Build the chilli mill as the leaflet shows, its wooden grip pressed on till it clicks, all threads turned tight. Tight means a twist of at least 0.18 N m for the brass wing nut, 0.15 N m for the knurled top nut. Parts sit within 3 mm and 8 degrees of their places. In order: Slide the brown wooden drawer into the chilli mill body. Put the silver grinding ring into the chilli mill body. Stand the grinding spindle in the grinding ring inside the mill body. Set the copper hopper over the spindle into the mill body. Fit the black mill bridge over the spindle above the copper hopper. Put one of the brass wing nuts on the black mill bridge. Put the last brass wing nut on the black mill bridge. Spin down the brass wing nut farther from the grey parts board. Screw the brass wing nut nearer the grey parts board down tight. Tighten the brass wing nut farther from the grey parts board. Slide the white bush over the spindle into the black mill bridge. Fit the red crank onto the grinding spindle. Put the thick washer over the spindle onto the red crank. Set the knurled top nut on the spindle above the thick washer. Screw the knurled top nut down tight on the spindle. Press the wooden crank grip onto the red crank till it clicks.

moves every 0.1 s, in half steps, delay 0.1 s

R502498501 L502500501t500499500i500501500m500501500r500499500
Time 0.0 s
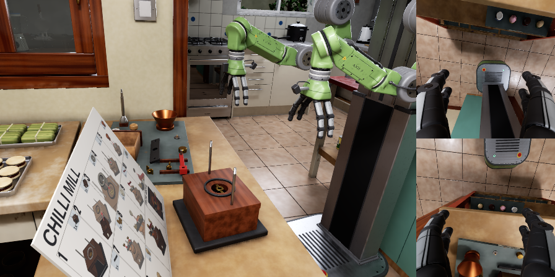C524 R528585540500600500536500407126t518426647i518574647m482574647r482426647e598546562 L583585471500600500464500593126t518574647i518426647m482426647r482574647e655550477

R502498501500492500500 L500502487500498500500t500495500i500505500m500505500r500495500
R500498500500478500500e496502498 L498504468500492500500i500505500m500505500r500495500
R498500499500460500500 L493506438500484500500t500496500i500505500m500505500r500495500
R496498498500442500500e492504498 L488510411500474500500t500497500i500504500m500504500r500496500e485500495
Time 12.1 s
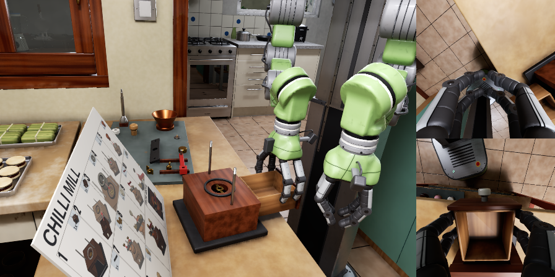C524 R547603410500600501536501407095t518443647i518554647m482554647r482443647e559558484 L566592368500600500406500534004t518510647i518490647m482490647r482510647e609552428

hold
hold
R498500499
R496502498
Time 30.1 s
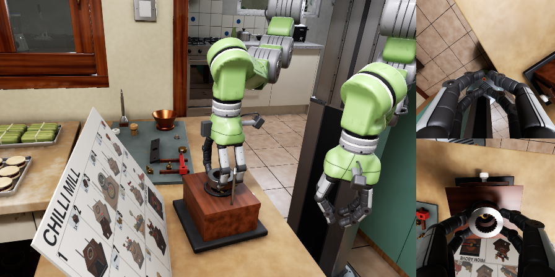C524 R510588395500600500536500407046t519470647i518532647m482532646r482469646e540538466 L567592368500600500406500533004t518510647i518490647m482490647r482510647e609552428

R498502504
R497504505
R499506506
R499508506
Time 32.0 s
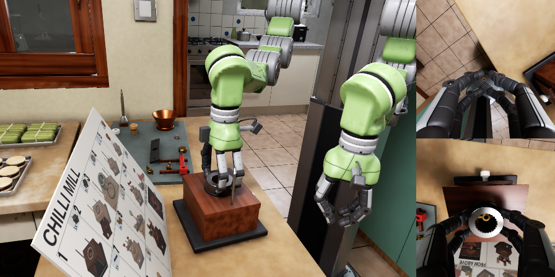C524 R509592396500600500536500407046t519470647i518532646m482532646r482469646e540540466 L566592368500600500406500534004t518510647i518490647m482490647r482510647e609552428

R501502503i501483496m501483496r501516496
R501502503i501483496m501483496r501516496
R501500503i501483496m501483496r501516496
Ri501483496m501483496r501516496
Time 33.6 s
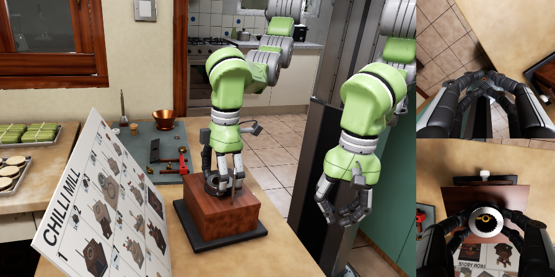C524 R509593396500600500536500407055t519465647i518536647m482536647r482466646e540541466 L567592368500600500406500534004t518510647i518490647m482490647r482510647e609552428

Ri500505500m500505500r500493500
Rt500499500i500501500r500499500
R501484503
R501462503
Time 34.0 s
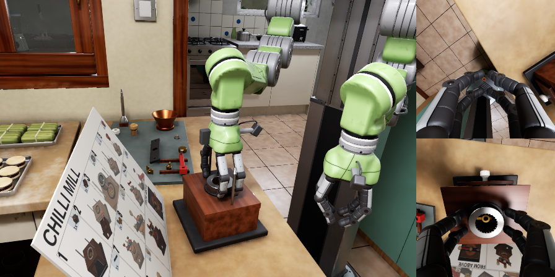C524 R509593396500600500536500407068t519458647i518542647m482542647r482457647e540541466 L566592368500600500406500534004t518510647i518490647m482490647r482510647e609552428

R501430503
R500404504
R485392517
R463400539
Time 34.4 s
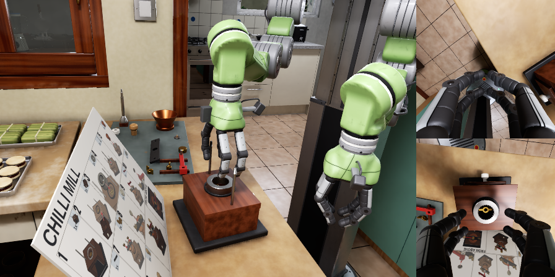C524 R509578396500600500536500407068t519458647i518542647m482542647r482458647e539535465 L567592368500600500406500534004t518510647i518490647m482490647r482510647e609552428

R435430564502502501500
R413466584502504501500
R404494595503504499500
R401502596501504498500
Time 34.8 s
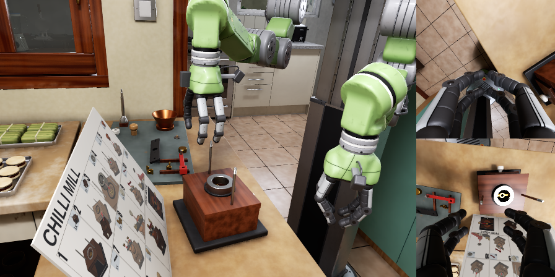C524 R493566411500600500534500406068t519458647i518542647m482542647r482458647e532527474 L566592368500600500406500534004t518510647i518490647m482490647r482510647e609552428

R404502595500504500500
R405502596502506501500
R407502597502506501500
R408502600502506501500
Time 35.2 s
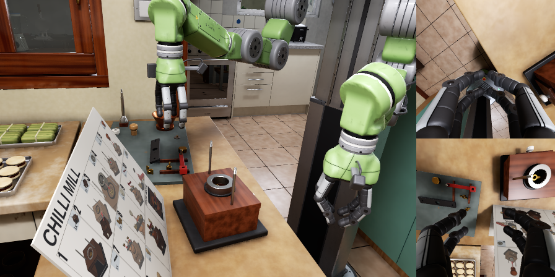C524 R475566428500600500531500405068t519458647i518542647m482542647r482458647e526527481 L566592368500600500406500533004t518510647i518490647m482490647r482510647e609552428

R408500600500506500500
R410500600500506500500
R410502600502506501500
R414504600502506501500
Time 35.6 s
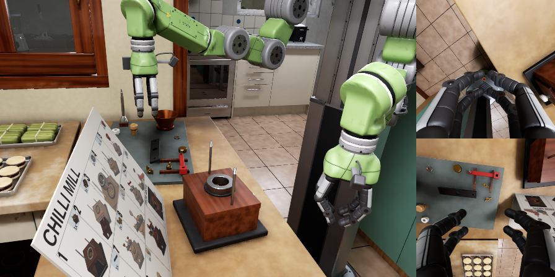C524 R454567451501600500527500404068t519458647i518542647m482542647r482458647e515527493 L566592368500600500406500533004t518510647i518490647m482490647r482510647e610552428

R416500601501506503500
R417500604501506503500
R420500608501506503500
R423502609499506502500
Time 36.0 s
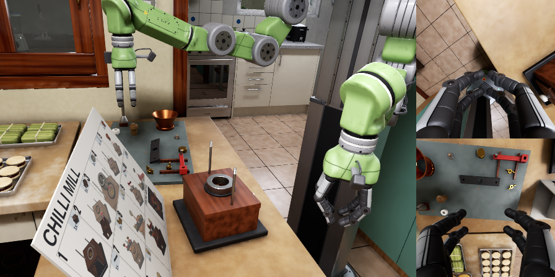C524 R438568469500600500523500403068t519458647i518542647m482542647r482458647e507526499 L566592368500600500406500534004t518510647i518490647m482490647r482510647e609552428

R427502611499506502500
R429500612
R434500615502504501500
R441500618502506501500e460456554 Le499502497
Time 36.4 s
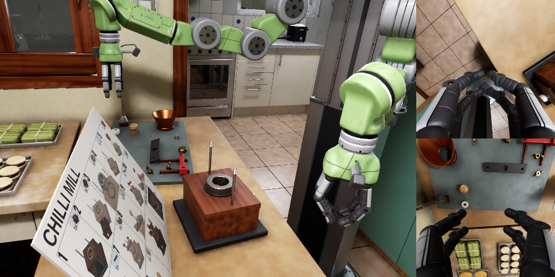C524 R423568492500600500520500402068t519458647i518542647m482542647r482458647e497523509 L566592368500600500406500533004t518510647i518490647m482490647r482510647e610552428

R450500623501506503500
R460498625
R478502625501504503500e480502559
R495502618e492512556
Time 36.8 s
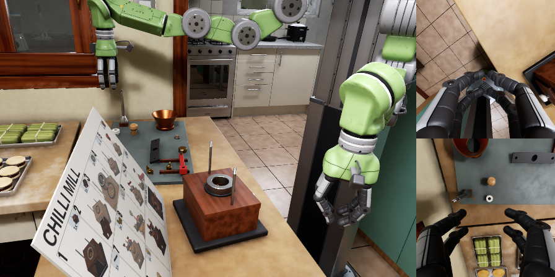C524 R412569521500600500516500401068t519458647i518542647m482542647r482458647e489516524 L566592369500600500406500533004t518510647i518490647m482490647r482510647e609553428

R506514588500504500500
R507526548
R507526517
R504512502
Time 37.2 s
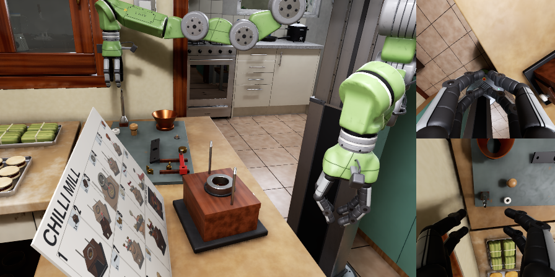C524 R413573534500600499515499401068t519458647i518542647m482542647r482458647e489518530 L566592369500600500406500534004t518510647i518490647m482490647r482510647e609553428

hold
hold
hold
hold
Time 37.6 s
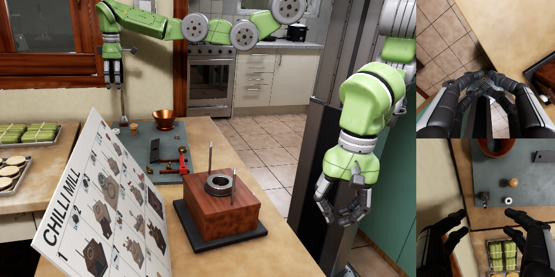C524 R412574534500600500514500401068t519458647i518542647m482542647r482458647e489520530 L566592368500600500406500533004t518510647i518490647m482490647r482510647e609553428

R504498500
R505498498
hold
R505496498
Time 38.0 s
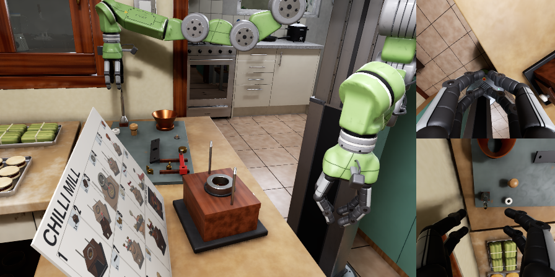C524 R413574534500600500514500401068t519458647i518542647m482542647r482458647e490520530 L566592369500600500406500534004t518510647i518490647m482490647r482510647e609553428

hold
hold
R506520501500498500500t500503500i500497500m500497500r500503500
R509540500502496501500t500509500i500491500m500491500r500509500
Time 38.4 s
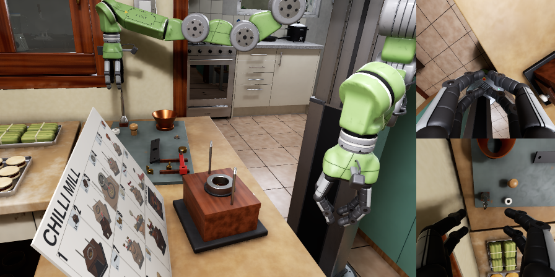C524 R413575534500600500515500401067t519459647i518542647m482542647r482458647e490521530 L566592369500600500406500534004t518510647i518490647m482490647r482510647e609553428

R507548499502494501500t500512500i500488500m500488500r500512500
R503538499499496502500t500512500i500488500m500488500r500512500
R504524500t500513500i500488500m500488500r500512500
R504508500t500506500i500493500m500493500r500510500
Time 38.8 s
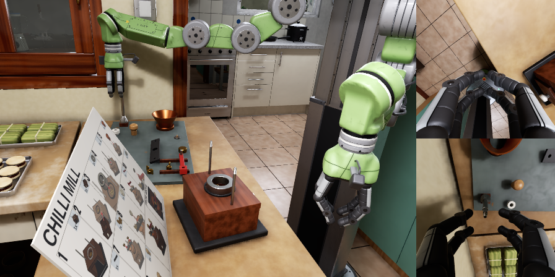C524 R413583534500600500518500402042t519472647i518530647m482530647r482470647e491525530 L566592369500600500406500534004t518510647i518490647m482490647r482510647e609553428

Rt500505500i500494500m500494500r500505500
Rt500503499i500497499m500497499r500502499
Ri500497500m500498500r500502500
Rt500505500i500495500m500495500r500505500
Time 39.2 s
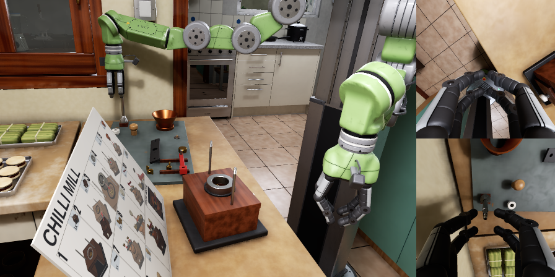C524 R414584533500600500518500402027t519480646i518522646m482522646r482478646e491526530 L566592369500600500406500534004t518510647i518490647m482490647r482510647e609553428

R504498500500498500500
Rt500504500i500495500m500495500r500505500
R504500500t500505500i500495500m500495500r500505500
R502500501t500505500i500495500m500495500r500505500
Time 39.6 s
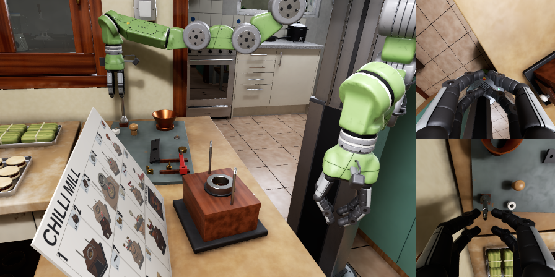C524 R414584534500600500518500402016t519485647i518517647m482517647r482484647e491527530 L566592369500600500406500534004t518510647i518490647m482490647r482510647e609553428

R503500499t500505500i500495500m500495500r500505500
Rt500505500i500495500m500495500r500505500
Rt499505500i500495500m500495500r500505500
Rt499500500i500494500m500495500r500505500
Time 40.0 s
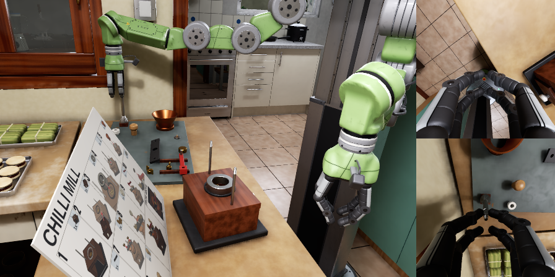C524 R414584534500600500518500402006t519490647i518512647m482512647r482489647e491527530 L566592369500600500406500534004t518510647i518490647m482490647r482510647e609553428

R504498500500498500500i500499500m500495500r500505500
Ri500500499m500495500r500505500
R502498501500502500500t500514494i500483491m500485492r500515492
Rt500525487i500468481m500471481r500528481
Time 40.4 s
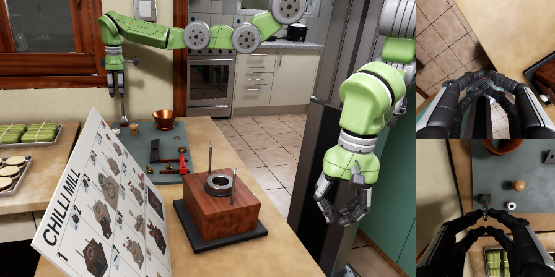C524 R414584534500600500519500402004t518490647i518510647m482506647r482494647e491527530 L566592369500600500406500534004t518510647i518490647m482490647r482510647e609553428

Rt500530481i500459471m500463471r500537471
Rm500464473r500535473
Rt501528482
hold
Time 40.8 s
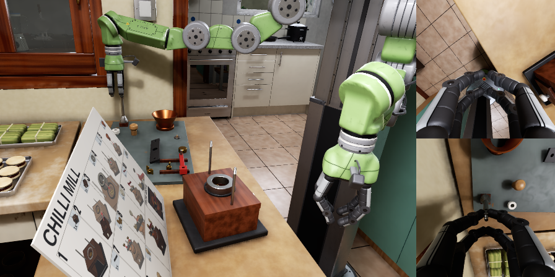C524 R413584534500600500518500402001t518493646i518510646m482505645r482496645e491526530 L566592369500600500406500534004t518510647i518490647m482490647r482510647e609553428

hold
hold
R505494498
hold
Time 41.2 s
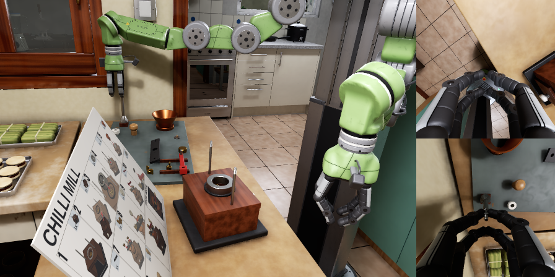C524 R413584534500600500518500402001t519493646i518510646m482505645r482496645e491527530 L566592369500600500406500534004t518510647i518490647m482490647r482510647e609553428

hold
R503496499
hold
R504494500
R504488500
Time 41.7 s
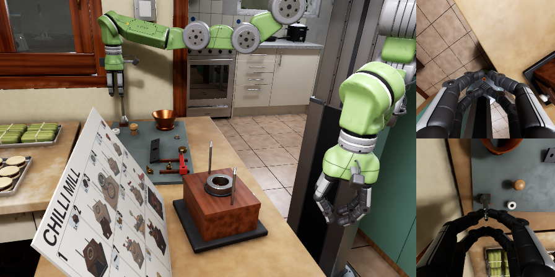C524 R413584533500600500518500402001t519493646i518510646m482505645r482496645e491526530 L566592369500600500406500534004t518510647i518490647m482490647r482510647e609553428

R504480500
R503472499
R506466492
R512460481
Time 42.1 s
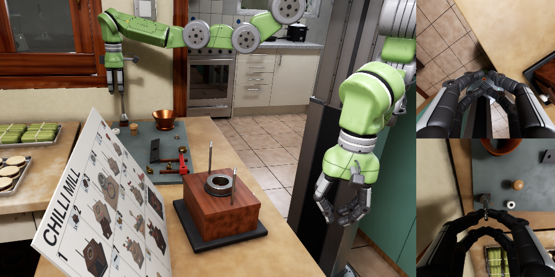C524 R413580533500600500518500402001t519493646i518510646m482505645r482496645e491524530 L566592369500600500406500534004t518510647i518490647m482490647r482510647e609553428

R522464455501498498500
R534472419
R546478389500496500500
R553480375500496500500
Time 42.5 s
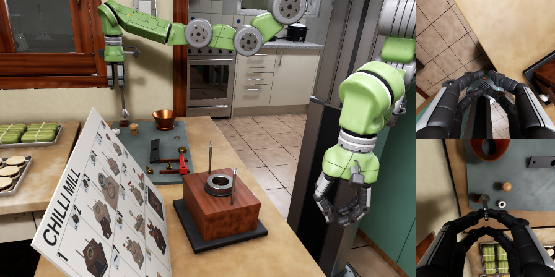C524 R418575522500600500519500402001t519493646i518510646m482505645r482496645e495526523 L566592369500600500406500533004t518510647i518490647m482490647r482510647e609553428

R556480374501494498500
R556482374
R558482375500494500500
R558482375498494499500e528496443
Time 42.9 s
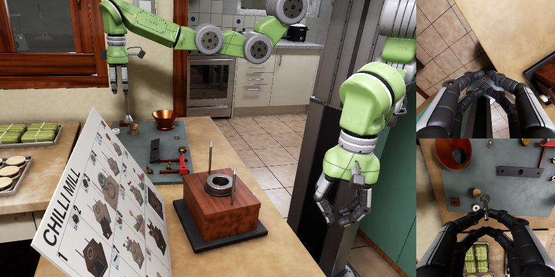C524 R429571495500600501522501403001t519493646i518510646m482505645r482496645e503528511 L566592368500600500406500533004t518510647i518490647m482490647r482510647e609553428

R559482377498494499500e528488444 Le498500499
R561480378499494497500
R563482377501494498500
R562482379500494500500
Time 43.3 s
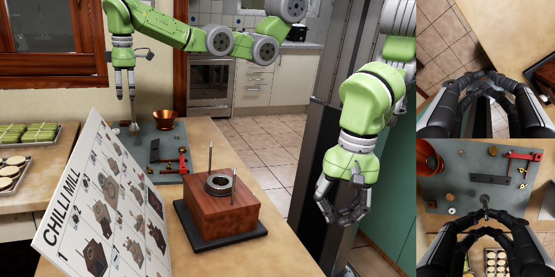C524 R439568473500600501526501403001t519493646i518510646m482505645r482496645e507527502 L566592369500600500406500534004t518510647i518490647m482490647r482510647e609553428

R564482380498494499500
R567480384498494499500
R570480385498494499500
R573480384498494499500
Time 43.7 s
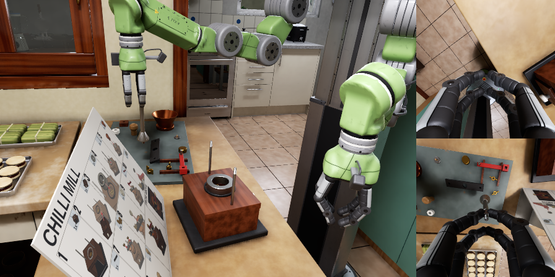C524 R452565448500600501530501405001t519493646i518510646m482505645r482496645e512525490 L566592368500600500406500534004t518510647i518490647m482490647r482510647e609553428

R576482388498494499500t499527483i501459472
R578482392500494500500i501459472
R582482393500494500500i501459472
R587480398498494499500i501459472
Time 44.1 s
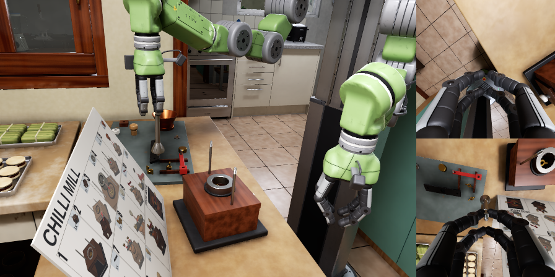C524 R469561421500600502535501406001t518493646i518510646m482505645r482496645e519521473 L566592368500600500406500534004t518510647i518490647m482490647r482510647e609553428

R595480404497494501500i501459472
R602480412497494501500i501459472
R608484426i501459471
R610488445498496499500i501459471
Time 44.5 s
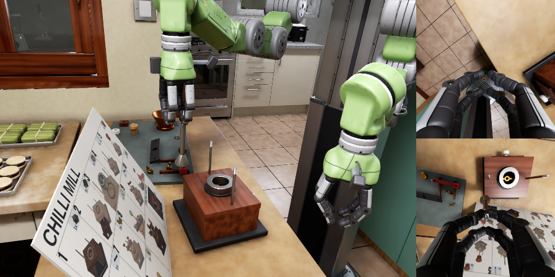C524 R486558403500600501538501408001t518493646i518510646m482505645r482496645e526519464 L566592368500600500406500534004t518510647i518490647m482490647r482510647e609553428

R593500466i501459471
R564514483
R535516497
hold
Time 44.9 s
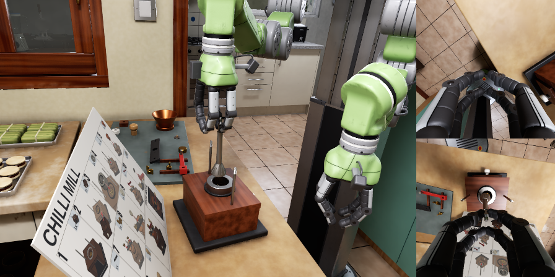C524 R505559393500600501540501408001t518493646i518510646m482505645r482496645e536522460 L567592368500600500406500533004t518510647i518490647m482490647r482510647e609553428

hold
R500498504
hold
hold
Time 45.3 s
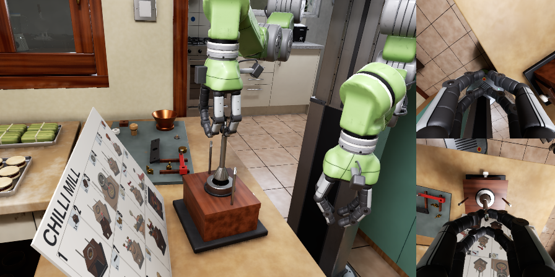C524 R506560393500600500540500408001t518493646i518510646m482505645r482496645e536522460 L566592368500600500406500534004t518510647i518490647m482490647r482510647e609553428

hold
R499498506
R498500508
hold
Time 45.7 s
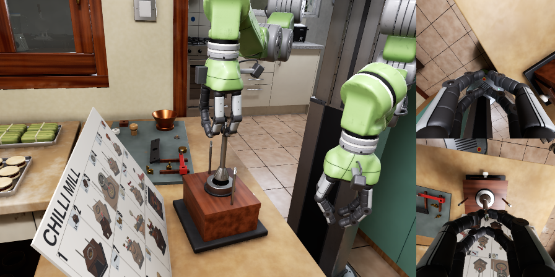C524 R506560394500600500540500408001t518493646i518510646m482505645r482496645e536522460 L567592368500600500406500533004t518510647i518490647m482490647r482510647e609553428

hold
hold
hold
R502498501
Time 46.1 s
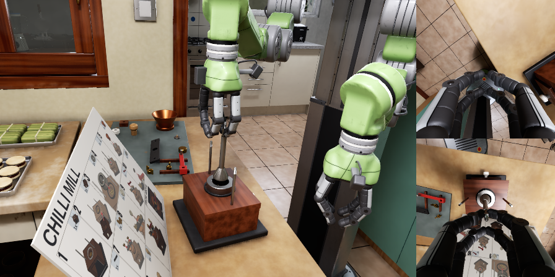C524 R506560394500600500540500408001t518493646i518510646m482505645r482496645e536522461 L566592368500600500406500534004t518510647i518490647m482490647r482510647e609553428

R500500500
R500502500e496494496
R500504500e496494498
R501506503e498496499
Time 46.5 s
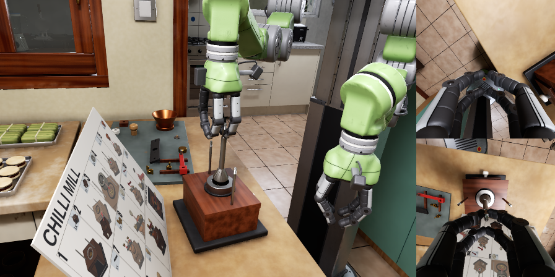C524 R506561393500600501540500408001t518493646i518510646m482505645r482496645e536522460 L566592368500600500406500533004t518510647i518490647m482490647r482510647e609552428

R500508504e500498500 Le499502497
R500508504e499498502 Le497504496
R501508503
R501510503
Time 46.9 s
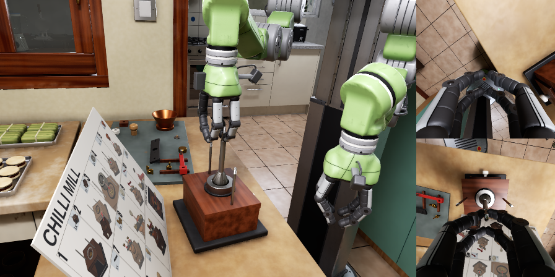C524 R505563393500600500540500408001t518493646i518510646m482505645r482496645e536522461 L567592368500600500406500534004t518510647i518490647m482490647r482510647e609553428

R502510505
R502508505
R500508504
R501510503
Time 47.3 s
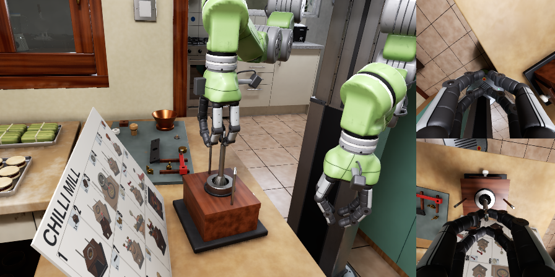C524 R505566393500600500540500408001t518493646i518510646m482505645r482496645e536524461 L566592368500600500406500534004t518510647i518490647m482490647r482510647e609553428

R500508504
hold
hold
hold
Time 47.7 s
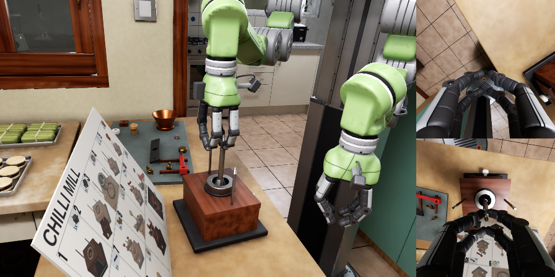C524 R505567393500600500540500408001t518493646i518510646m482505645r482496645e536525461 L566592368500600500406500534004t518510647i518490647m482490647r482510647e609553428

R503498504t500519490i500471484m500475485r500525485
R503496504t500505498i500492497m500493497r500506497
Rt500499500i500501500m500501500r500499500
R500490504t500499500m500501500r500499500
R500474504t500499499i500501499m500501499r500499499
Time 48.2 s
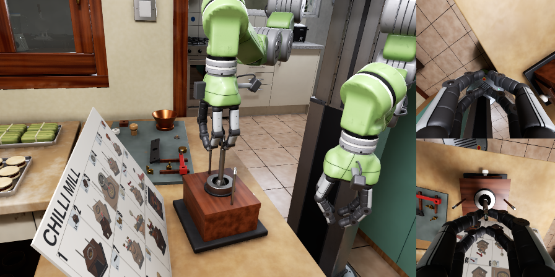C524 R506567393500600500540500408006t518490647i518512647m482507646r482493646e536525461 L566592368500600500406500534004t518510647i518490647m482490647r482510647e609553428

R499454511t500498499i500501499m500502499r500499499
R488448543t500493499i500506499m500508500r500493500
R475456581t500488500i500512500m500514501r500486501
R465478612t500484501i500516501m500518502r500481502
